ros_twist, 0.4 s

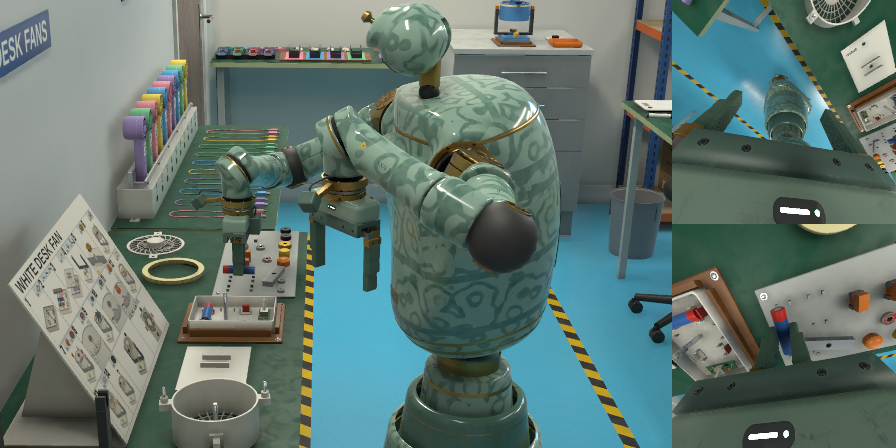R 440 -181 52, 0 -1 -100, -23 -97 1, 17. L 319 324 242, 0 -1 -100, 50 -87 1, 110. Base. Camera 577 1683 807, -17 -93 -33, -98 17 1

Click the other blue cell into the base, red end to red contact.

right_twist: {linear: {x: 0.001, y: 0.067, z: 0.018}, angular: {x: 0.01, y: -0.01, z: -0.66}}
right_gripper: {position: 0.000}
left_twist: {linear: {x: 0.000, y: 0.000, z: 0.000}, angular: {x: 0.00, y: 0.00, z: 0.00}}
left_gripper: {position: 0.110}
cmd_vel: {linear: {x: 0.000, y: 0.000}, angular: {z: 0.000}}
